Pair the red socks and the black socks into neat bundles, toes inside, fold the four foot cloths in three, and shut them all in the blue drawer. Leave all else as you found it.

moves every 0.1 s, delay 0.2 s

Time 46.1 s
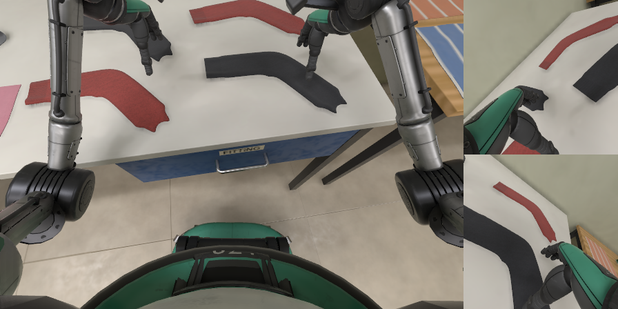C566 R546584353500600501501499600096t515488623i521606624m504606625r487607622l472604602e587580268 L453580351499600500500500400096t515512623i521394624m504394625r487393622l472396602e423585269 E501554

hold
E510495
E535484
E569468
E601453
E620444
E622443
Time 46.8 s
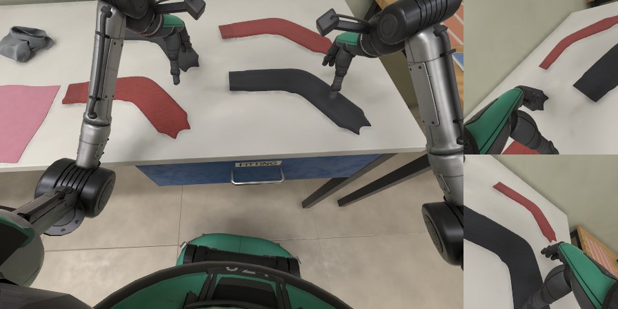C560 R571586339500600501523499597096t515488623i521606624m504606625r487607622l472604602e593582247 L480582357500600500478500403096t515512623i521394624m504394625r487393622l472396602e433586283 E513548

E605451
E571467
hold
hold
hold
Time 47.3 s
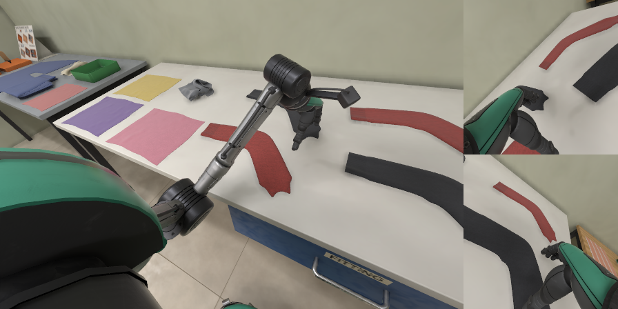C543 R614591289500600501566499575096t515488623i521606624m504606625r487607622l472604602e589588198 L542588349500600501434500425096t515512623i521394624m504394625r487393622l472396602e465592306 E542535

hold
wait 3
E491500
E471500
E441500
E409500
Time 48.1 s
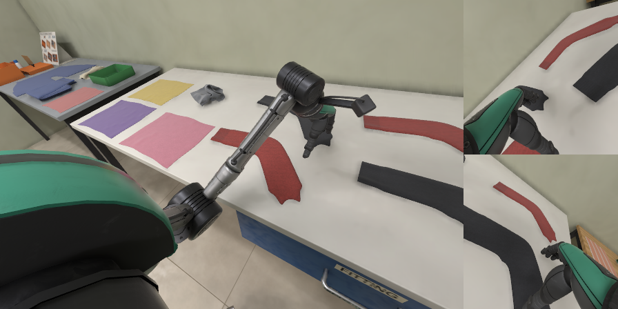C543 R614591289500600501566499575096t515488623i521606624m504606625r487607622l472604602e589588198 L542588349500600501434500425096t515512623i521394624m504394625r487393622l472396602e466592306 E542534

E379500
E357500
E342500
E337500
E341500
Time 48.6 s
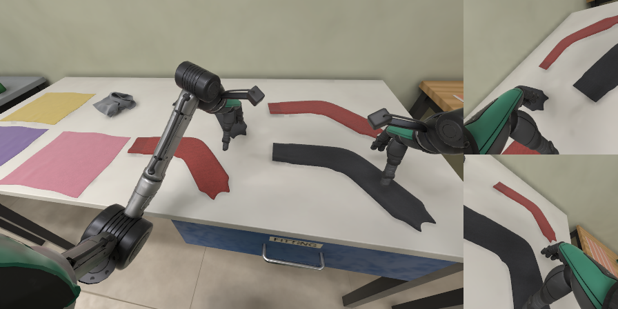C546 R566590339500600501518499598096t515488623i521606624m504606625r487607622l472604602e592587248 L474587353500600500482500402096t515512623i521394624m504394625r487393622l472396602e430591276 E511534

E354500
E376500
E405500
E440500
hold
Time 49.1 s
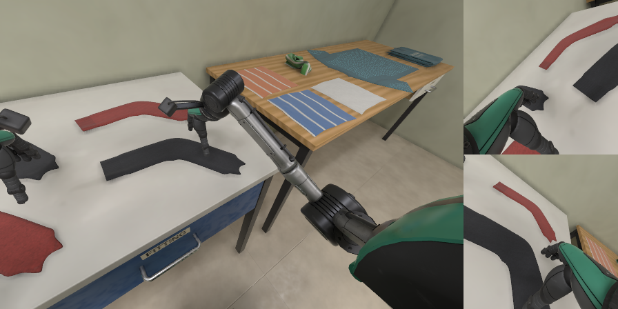C543 R465591351499600500441499581096t515488623i521606624m504606625r487607622l472604602e548587308 L391587294499600500560500420096t515512623i521394624m504394625r487393622l472396602e417591210 E463534

hold
hold
hold
hold
hold
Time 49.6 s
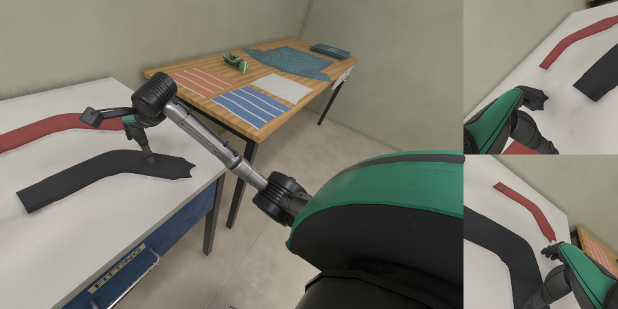C542 R452591347499600500433499574096t515488623i521606624m504606625r487607622l472604602e540588312 L385588282499600500568500426096t515512623i521394624m504394625r487393622l472396602e419592201 E457534

hold
E512500
E538500
E572500
E603500
E621500
E622500
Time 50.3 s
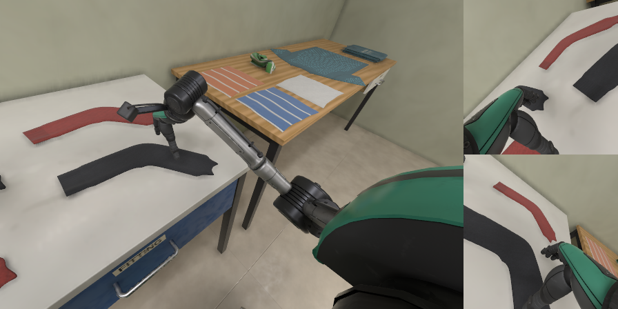C544 R481591355500600501451499587096t515488623i521606624m504606625r487607622l472604602e558587301 L400587307499600500549500413096t515512623i521394624m504394625r487393622l472396602e415591221 E470534

E604500
E571500
hold
hold
hold
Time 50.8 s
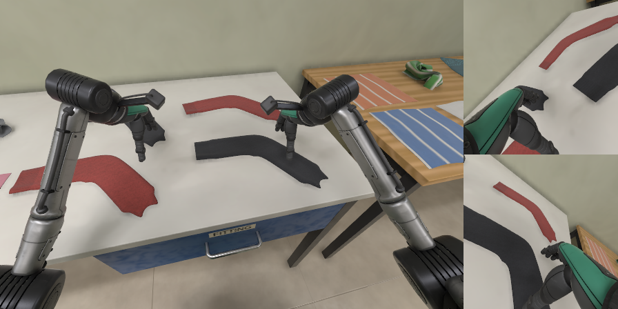C546 R543590349500600501498499600096t515488623i521606624m504606625r487607622l472604602e586587265 L450587345499600500502500400096t515512623i521394624m504394625r487393622l472396602e422591262 E499534

hold
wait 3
E511498
E536494
E570488
E603482
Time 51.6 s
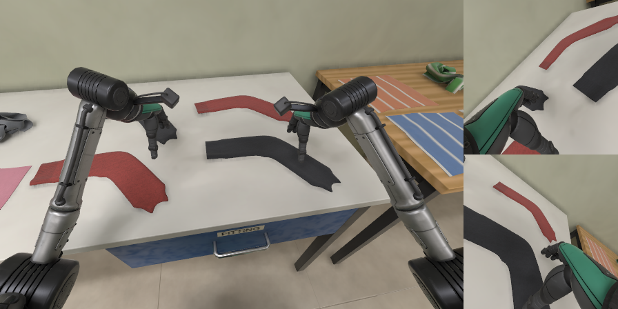C546 R550590347500600501504499600096t515488623i521606624m504606625r487607622l472604602e588587260 L457587348499600500496500400096t515512623i521394624m504394625r487393622l472396602e424591266 E502534

E625478
E631477
E621478
E595483
E559489
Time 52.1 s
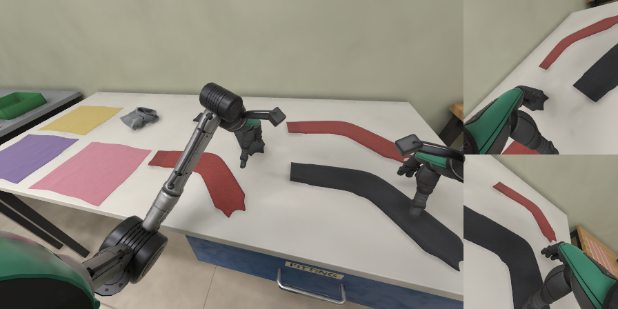C538 R603593305500600501554499584096t515488623i521606624m504606625r487607622l472604602e592589211 L523590353500600500446500416096t515512623i521394624m504394625r487393622l472396602e454594298 E533529

hold
hold
hold
hold
hold
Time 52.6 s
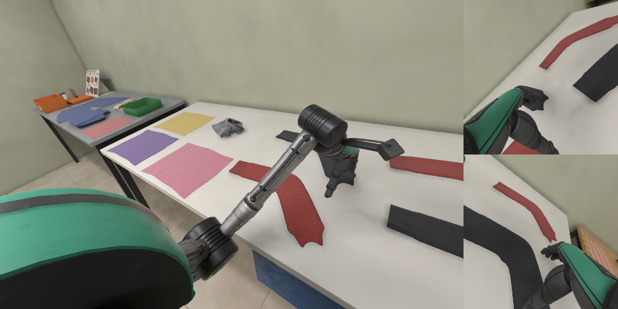C533 R620595274500600501574499567096t515488623i521606624m504606625r487607622l472604602e585591187 L555591342500600501426500433096t515512623i521394624m504394625r487393622l472396602e474596308 E549526

hold
R500499500 L500499500
R500494500e498496501 L500494500e500495499
R499487500e496489501 L499487499e499487498
R499479499501500499500e494480500 L499478499501500499500e498478496
R499474499e493476501 L499474499e498474496
R500470499e494474503 L499470499e500471497
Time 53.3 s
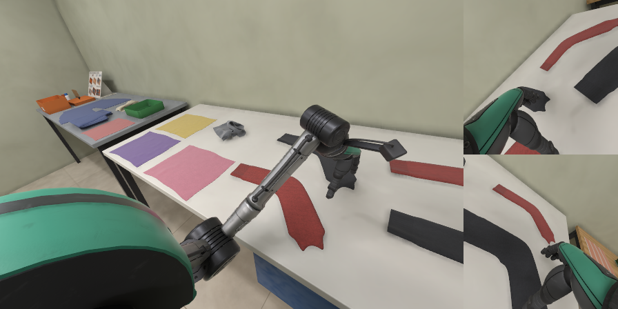C532 R621595276501600501574499567096t515488623i521606624m504606625r487607622l472604602e585592189 L557591343500600501426501433096t515512623i521394624m504394625r487393622l472396602e476595309 E549526

R500474500e495475502 L500475500e499473497
R500479500e495476500 L501479500e498475496
R500481500e494477499 L500481500e498476496
R500480500e494477500 L500480500e498476496
R499481500e494477500 L500480500e498476496
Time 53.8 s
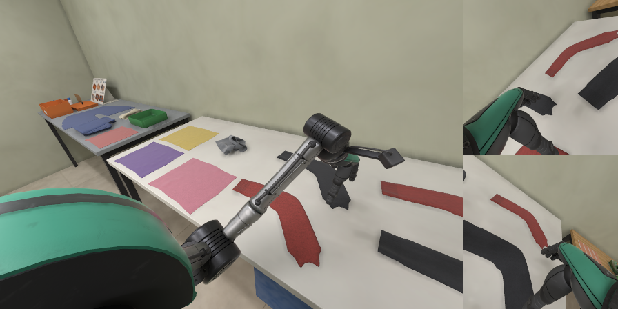C530 R626595279501600501575498566096t515488623i521606624m504606625r487607622l472604602e586592193 L562591347500600501426501433096t515512623i521394624m504394625r487393622l472396602e480595311 E549526

R499480500e495477500 L500480499e498476496
R500480500e495477501 L500480499e498476496
R500480500e495477501 L500481500e498476496
R500482500e494478500 L500482500e498477496
R500487500e493480500 L500486500e497478495
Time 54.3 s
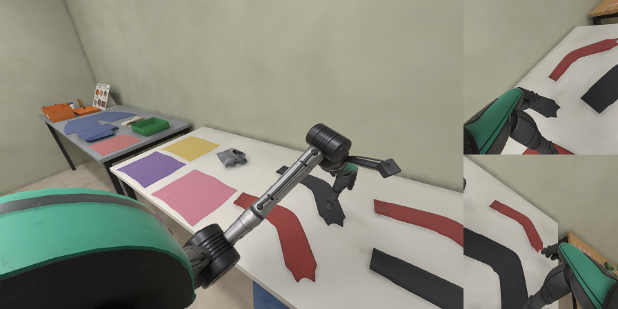C529 R630597283501600501575498566096t515488623i521606624m504606625r487607622l472604602e588594197 L567594351500600501425501434096t515512623i521394624m504394625r487393622l472396602e484596313 E549526

R500493500499500501500e494487500 L500493500499500501500e498486496
R500498500e497495501
hold
hold
hold
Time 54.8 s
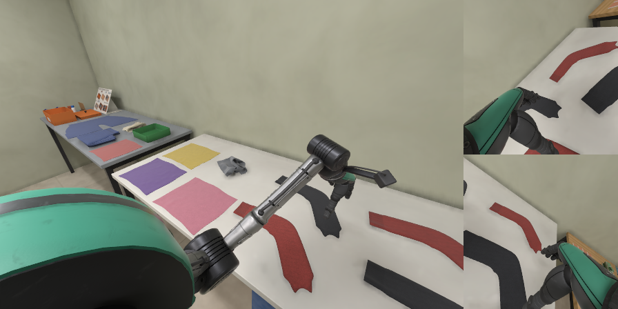C528 R632601284500600500575500566096t515488623i521606624m504606625r487607622l472604602e587594198 L568597352499600500425500434096t515512623i521394624m504394625r487393622l472396602e485595313 E549526

hold
E492504
E470515
E437530
E403546
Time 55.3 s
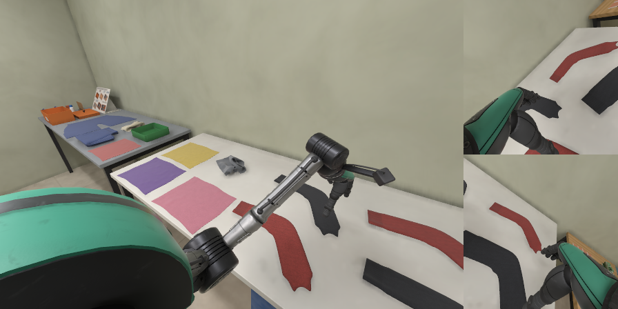C530 R628600292500600500571500571096t515488623i521606624m504606625r487607622l472604602e589593204 L561596356500600500429500429096t515512623i521394624m504394625r487393622l472396602e480595312 E545527

E379557
E369562
E376558
E399548
L500500500 E434531
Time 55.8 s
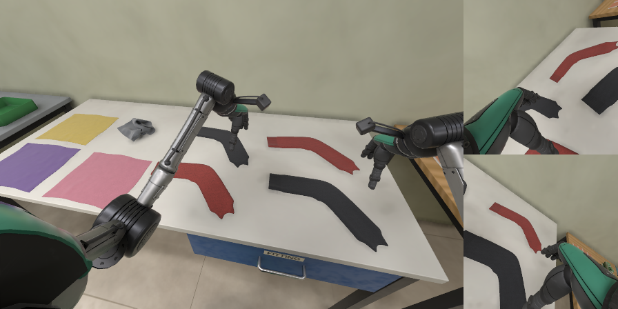C546 R575593352500600500523500597096t515488623i521606624m504606625r487607622l472604602e588587256 L483590371499600500478500403096t515512623i521394624m504394625r487393622l472396602e438589290 E513542

hold
hold
hold
hold
hold
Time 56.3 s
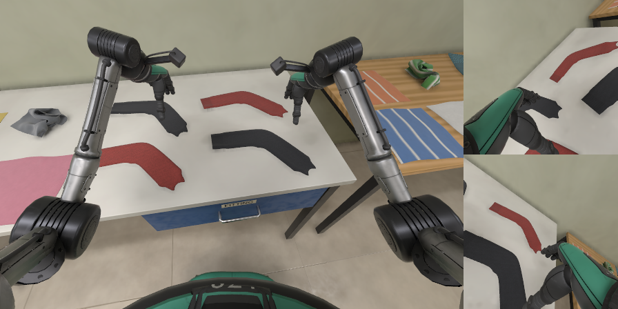C552 R545591367500600500500500600096t515488623i521606624m504606625r487607622l472604602e579585276 L452588364499600500500500400096t515512623i521394624m504394625r487393622l472396602e426586276 E500549

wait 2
B503499500
B509495500
B516491500
B523488500
B529485500
B533482500
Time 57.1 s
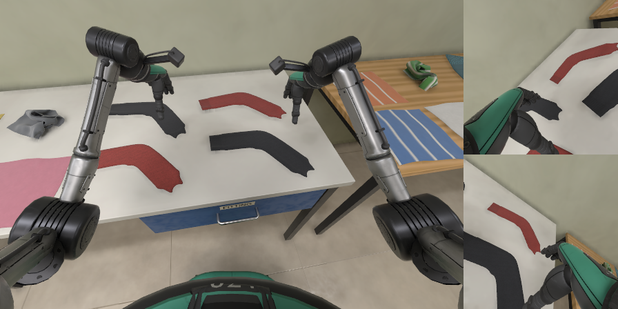C552 R545591367500600501500499600096t515488623i521606624m504606625r487607622l472604602e580585279 L452588364500600500500500400096t515512623i521394624m504394625r487393622l472396602e427587278 E500549

B536481500
B538480500
B538480500
B536481500
B533483500
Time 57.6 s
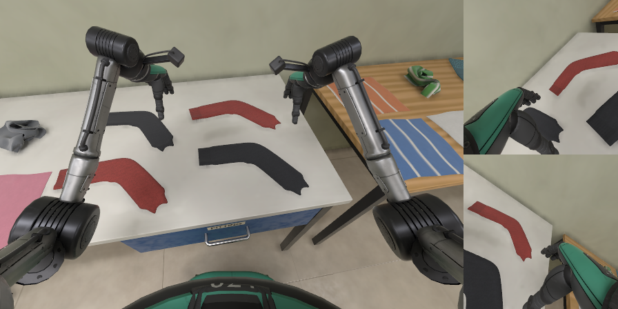C552 R545591367500600500500500600096t515488623i521606624m504606625r487607622l472604602e580585279 L452588364500600500500500400096t515512623i521394624m504394625r487393622l472396602e427587278 E500549

B528485500
B522488500
R499498498501500500500 B515492500
B508496500
hold
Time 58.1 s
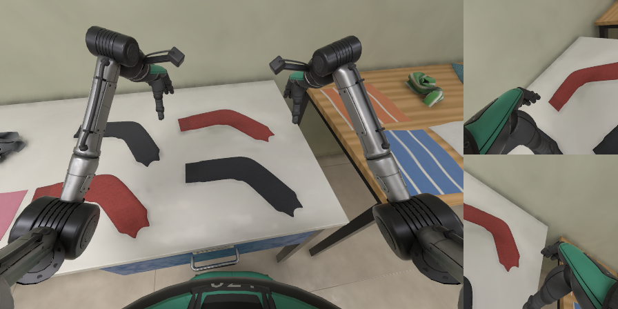C552 R545591367500600500500500600096t515488623i521606624m504606625r487607622l472604602e579585276 L451588364499600500500500400096t515512623i521394624m504394625r487393622l472396602e426586276 E500549

hold
hold
hold
hold
R498502502500497500500t500503501i500497501m500496500r500496500l500497502 L500502505500499500500t500497501i500503501m500504500r500504500l500503502
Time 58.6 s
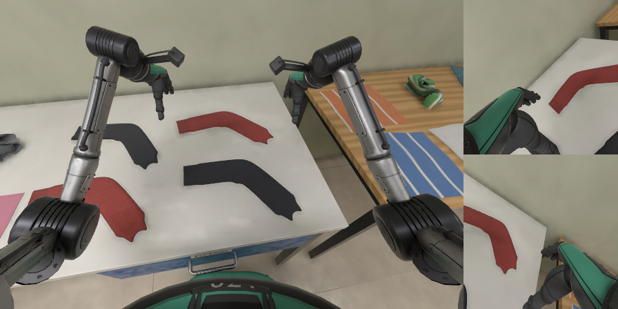C552 R545591367500600501500499600096t515488623i521606624m504606625r487607622l472604602e579585277 L452588364500600500500500400096t515512623i521394624m504394625r487393622l472396602e426586276 E500549

R495503504500494500500t500509501i500491501m500491500r500491500l500493504 L500505510500498500500t500491501i500509501m500509500r500510500l500507504
R493505506500492500500t500512501i500489501m500488500r500488500l500491504 L500507514500497500500t500488501i500511501m500512500r500512500l500509505
R492507507500490500500t500512500i500488500m500488500r500488500l501491504 L500509517500497500500t500488500i500512500m500512500r500512500l501510504
R491509508500489500500t500511500i500489500m500488500r500488500l501492503 L500511519500496500500t500489500i500511500m500512500r500512500l501510503
R490510508500488500500t500512500i500489500m500488500r500488500l500491502 L500513519500496500500t500488500i500511500m500512500r500512500l500509502
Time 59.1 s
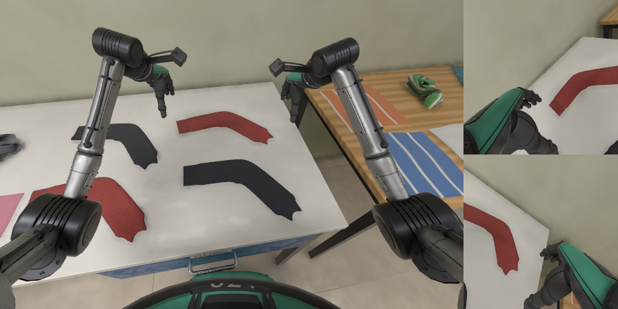C552 R543593369500600501491499600081t515499625i521595626m504595625r488595622l472596607e579584277 L452590369500600500504500400081t515501625i521405626m504405625r488405622l472404607e427585278 E500549

R490512508500487500500t500512500i500489500m500488500r500488500l500492501 L500514520501495500500t500488500i500511500m500512500r500512500l500508501
R490513509500486501500t500505500i500499500m500499500r500496500l500495500 L501515521501495500500t500495500i500501500m500501500r500504500
R489515509500485501500t501517498i500493499m500497499r500496500l500494500 L500517520501495500500t501483498i500507499m500503499r500504500l500505500
R489516509500484500500t500502500i500496500m500497500l500496500 L500518520501495500500t500498500i500504500m500503500
R490518508500484500500t500507499i500494499 L500520519500494500500t500493499i500506499e504493508
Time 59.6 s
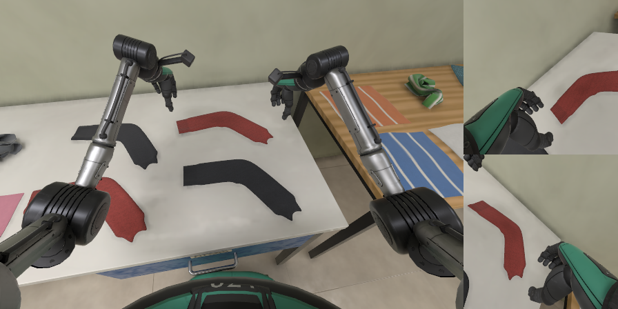C552 R537600374500600500465500594050t515517624i521581625m504582625r488580622l473583609e577583280 L451599381500600499513499401049t515483624i521419625m504418625r488420622l473418609e431582282 E500549

R490519508501484500500t499495500i500500501 L500520518501494500500t499505500i500500501e500491508
R490520508501484501500t500496500i500501500 L499521516501494500500i500499500e500492506
R491520508500484501500 L500522514501494500500t500504501e501493506
R492520507500484500500 L500523511500495500500e501494506
R492520506500486500500 L499522510501495500500e503495504
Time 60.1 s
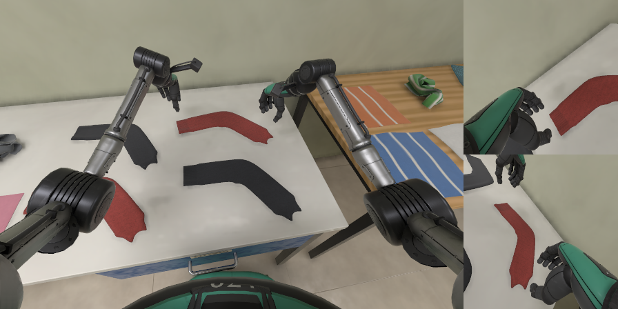C552 R531610378500600500439500579046t515517624i521577625m504578625r488578622l473580609e574581283 L451610390500600499523499403045t515483624i521423625m504422625r488422622l473420609e433578286 E500549

R492521506500489500500 L499521508501496500500e506497503
R493522505500491500500 L500522507501497500500
R494522504501493500500 L501523505500498500500
R495521504501494500500 L501521505500498500500
R496520503500495500500 L500519504
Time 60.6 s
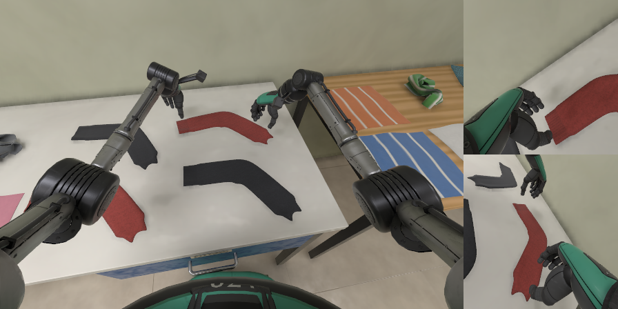C552 R528621381500600499425501566046t515516624i521577625m504578625r488578622l473580609e569578287 L451621394500600500529500404046t515483625i521423625m504422625r488422622l473420609e436576289 E500549

R497518502500495500500 L500518502501499500500
R497515502500496500500 L500515501501498500500
R497512501500496500500 L500513500
R499507501 L500506501
L500502500
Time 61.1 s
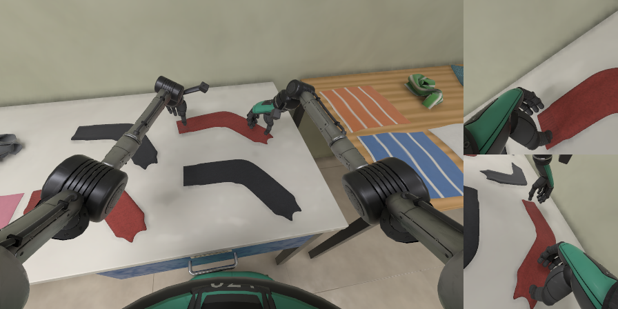C552 R526631383500600499419501559046t515516624i521577625m504578625r488578622l473580609e564575290 L451630395500600500532500405046t515483625i521423625m504422625r488422622l473420609e439576289 E500549

hold
R500499499
hold
hold
R500503500 L500503500
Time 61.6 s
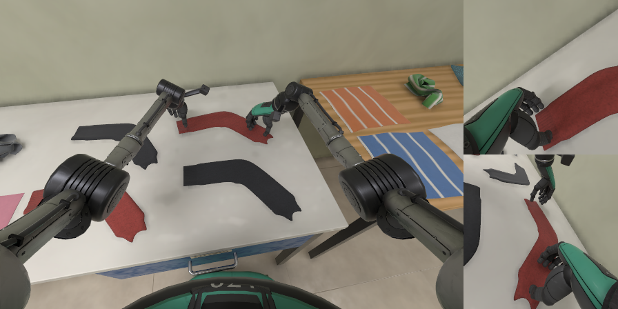C552 R526632383500600499418501558046t515516624i521577625m504578625r488578622l473580609e563575290 L451632395500600500532500405046t515483625i521423625m504422625r488422622l473420609e439576289 E500549

R500505500 L500506500
R500506500 L500507500
R500506500 L500506500
R500504500
hold
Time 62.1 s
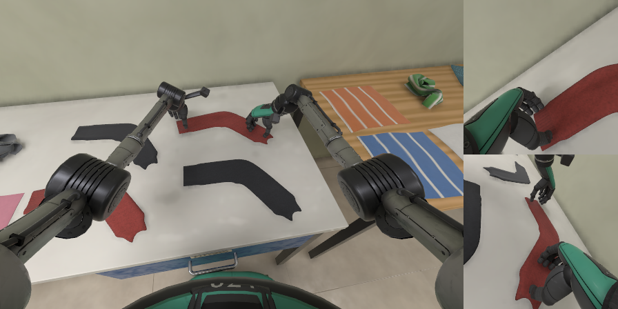C552 R526634383500600499418501558046t515516624i521577625m504578625r488578622l473580609e563575290 L451635395500600500532500405046t515483625i521423625m504422625r488422622l473420609e440575290 E500549

hold
hold
R500501500 L500502500
R500503500 L500503500
hold
hold
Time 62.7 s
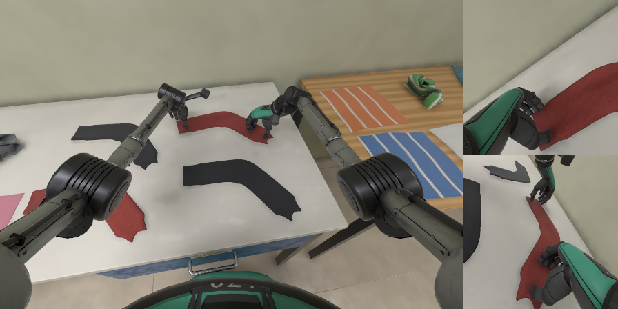C552 R526635383500600500418501558046t515516624i521577625m504577625r488578622l473580609e562575290 L451635396500600500532500405046t515483625i521423625m504422625r488422622l473420609e441575290 E500549

hold
R500502500 L500501500
R500503500 L500502500
R501503499500500500500 L500502500
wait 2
Ri500501501
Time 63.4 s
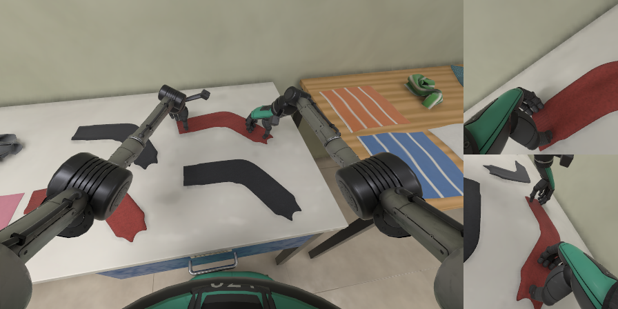C552 R526636383500600500418500558046t515516624i521577625m504577625r488578622l473580609e562575290 L451636396500600500532500405046t515483625i521423625m504422625r488422622l473420609e441575290 E500549

hold
L500501499
L500503499
R500503500i500501500
hold
hold
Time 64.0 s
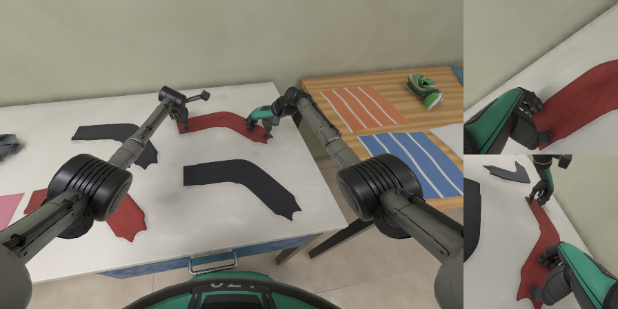C552 R526636383500600500418500558046t515516624i521577626m504577625r488578622l473580609e562575291 L451637395500600500532500405046t515483625i521423625m504422625r488422622l473420609e441576290 E500549

L500502500
Ri500502500m499501501 L500503500
hold
L500503500
Lt500501499
Rm500501501
Rt500502500i500498499m500497500r500497500l500497500 Lt500497500i500502500m500503500r500503500l500503500
Rt500505500i500495500m500495500r500495500l500495500 Lt500496500i500504500m500505500r500505500l500505500
Rm500495500r500495500l500495500 Lt500496500i500504500r500505500l500505500
Rt500504500i500496500m500495500r500495500l500495500 Lt500496500i500504500m500504500r500505500l500505500
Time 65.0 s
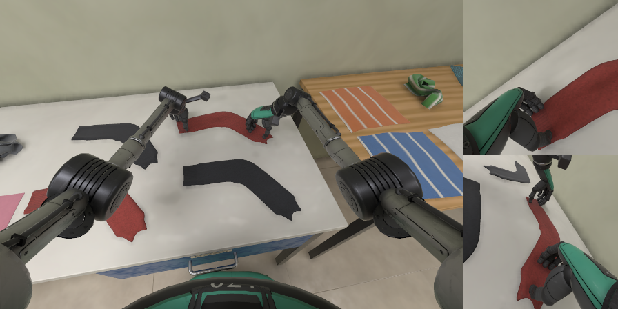C552 R525636383500600500418500558042t515518624i521575625m504575625r488575622l472577609e562575291 L451637396500600501532501405043t515482624i521425625m504425625r488425622l473423609e441575290 E500549

R501503499t500503500i500495500m500495500r500495500l500495500 Lt500496500i500504500m500504500r500505500l500505500
Rt500503500i500495500m500495500r500495500l500495500 Lt500496500i500504500m500504500r500505500l500505500
Rt500503500i500496500m500495500r500495500l500495500 Lt500496500i500504500m500504500r500505500l500505500
Rt500504500i500495500m500495500r500495500l500495500 Lt500496500i500504500m500504500r500505500l500505500
Ri500495500m500495500r500495500l500495500 Lt500496500i500504500m500504500r500505500l500505500
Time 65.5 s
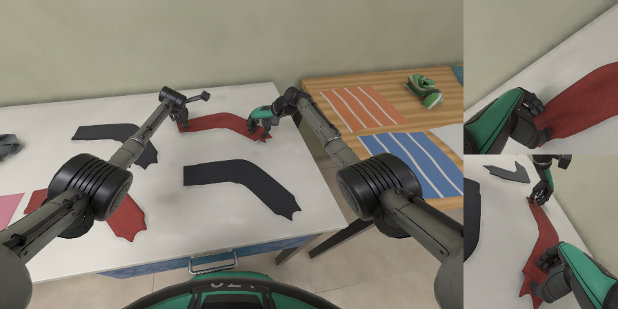C552 R525636383500600500418500558029t515523624i521568625m504567625r488566622l472569609e562575291 L451637395500600501532500405031t515478624i521431625m504432625r488434622l473431609e441575290 E500549

Rt500504500i500495500m500495500r500495500l500495500 Lt500495500i500504500m500504500r500505500l500505500
Rt500504500i500495500m500495500r500495500l500495500 Lt500495500i500504500m500504500r500505500l500505500
Rt500504500i500495500m500495500r500495500l500495500 Lt500495500i500504500m500504500r500505500l500505500
Rt500504500i500495500m500495500r500494500l500495500 Lt500495500i500504500m500504500r500505500l500505500
Rt500505500i500495500m500495500r500494500l500495500 Lt500494500i500504500m500504500r500505500l500505500
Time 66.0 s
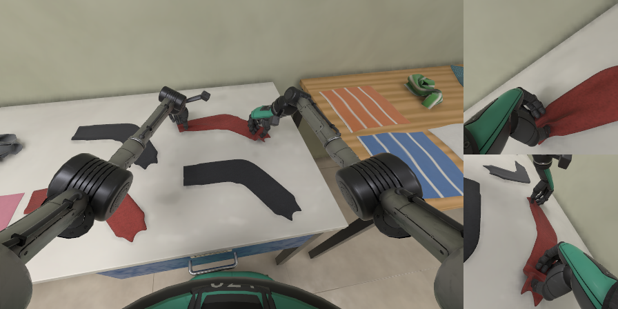C552 R525636383500600500418500558018t515528624i521561625m504561625r488559622l472561609e562575291 L451637395500600500532500405021t515473624i521437625m504438625r488441622l473439609e441575290 E500549

Rt500505500i500495500m500495500r500494500l501495500 Lt500494500i500505500m500504500r500506500l500505500
Rt499505500i500495500m500495500r500494500l501495500 Lt500494500i500505500m500504500r500506500l500505500
Rt499505500i500494500m500495500r500494500l500495500 Lt500493499i500505500m500504500r500506500l500505500
Rt500505500i501494500m500494500l500495500 Lt500493499i500505500m500504500r500505500l500505500
Rt500506500i501493499m500494500l500496500 Lt499493500i500505500m500504501l500504500
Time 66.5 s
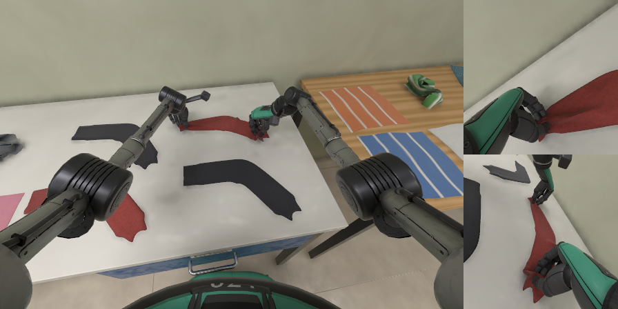C552 R525636383500600500418500558005t515534625i521553626m504554626r487550622l472553609e562575291 L451637395500600500532500405008t516467625i521444626m504444625r487450622l473447609e441575290 E500549

Rt500507499m500494499 Li500506500m500504500l500503500
Rt501510497i499494498m501497498 Lt499493500i500506499m500505500
Rt502525490i498486494m501493496 Lt499498498i500506498m500506499
Rt505537482i497479490m501489494 Lt499496498i500504498m500504499
Rt505541478i495478489m501487494 Lt501479493i499510496m500504497
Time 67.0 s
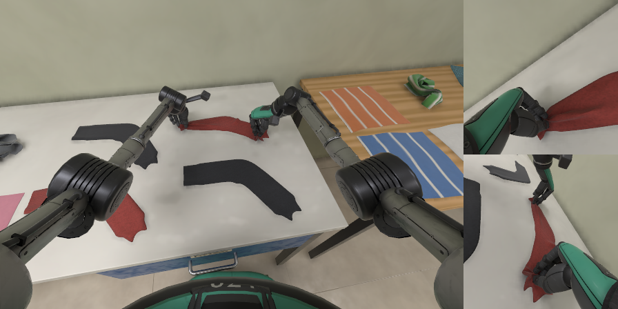C552 R525635383500600500418500558000t515536625i524550626m504551626r488548622l472549609e562575291 L451637396500600501532500405001t516464626i521449626m504449626r487453622l473451609e441575290 E500549

Lt503464485i498517493m501507495
Ri496478488 Lt505455477i497523489m501510494
hold
hold
hold
